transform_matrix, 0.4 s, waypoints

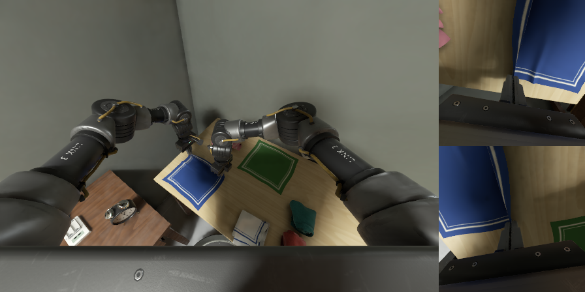R 477 -12 830, 1 -1 -100, 80 -60 1, 2. L 608 169 828, 1 0 -100, -80 60 -1, 2. Base. Head 0 52. Camera 126 1 1505, 61 0 -79, 0 -100 0
right matrix: 0.604 0.797 0.008 0.477 0.797 -0.604 -0.005 -0.012 0.001 0.009 -1.000 0.830; gripper: 0.002
left matrix: -0.604 -0.797 0.008 0.608 -0.797 0.604 0.000 0.169 -0.005 -0.006 -1.000 0.828; gripper: 0.002
base: 0.000 0.000 0.000
head: 0.000 0.909

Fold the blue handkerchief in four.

right matrix: 0.605 0.795 0.040 0.420 0.796 -0.604 -0.028 0.031 0.001 0.049 -0.999 0.869; gripper: 0.000
left matrix: -0.603 -0.796 0.041 0.551 -0.798 0.603 -0.030 0.213 -0.001 -0.051 -0.999 0.869; gripper: 0.000
